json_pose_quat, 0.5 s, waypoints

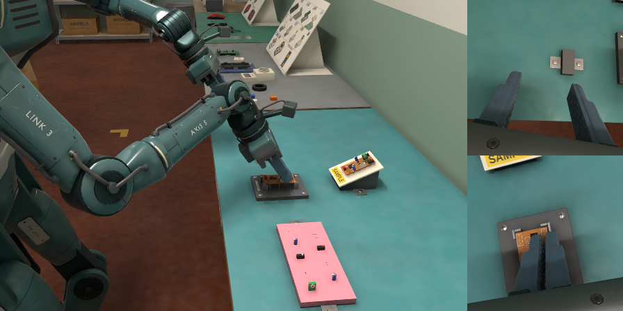R 570 -64 42, 56 -7 -83, -13 -99 0, 4. L 502 170 133, 57 -17 -81, -28 -96 1, 50. Base. Camera 279 -791 494, 21 86 -46, 97 -23 1
{"right": {"position": [0.570, -0.064, 0.042], "rotation": [0.018, 0.954, -0.064, 0.292], "gripper": 0.004}, "left": {"position": [0.502, 0.170, 0.133], "rotation": [0.047, 0.941, -0.132, 0.308], "gripper": 0.050}, "base": [0.000, 0.000, 0.000]}

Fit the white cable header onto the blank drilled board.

{"right": {"position": [0.570, -0.064, 0.040], "gripper": 0.019}}
